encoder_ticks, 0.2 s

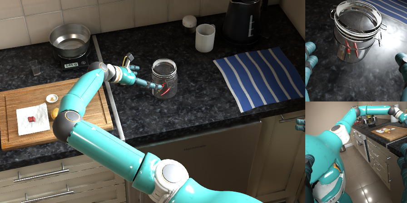R joints 69 39 -2 107 -44 83 -114, 361 -57 283, -48 87 -7, 87 46 -19, 126, tips 0 -75 146, 12 74 147, -12 74 147. L joints 107 123 -103 91 -22 42 -148, 493 560 120, 74 -35 -57, -34 -93 14, 123, tips 0 71 146, 12 -69 147, -12 -69 147. Torso joints 425. Camera -651 -154 1426, 59 35 -73, 51 -86 -1
2830,2496,2024,3264,1548,2997,749,126,0,-75,146,12,74,147,-12,74,147,3260,3452,881,3079,1802,2525,361,123,0,71,146,12,-69,147,-12,-69,147,425

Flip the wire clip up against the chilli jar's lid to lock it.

2830,2495,2024,3263,1548,2997,748,126,0,-75,146,12,74,147,-12,74,147,3264,3425,846,3060,1836,2508,323,123,0,71,145,12,-69,146,-12,-69,146,425
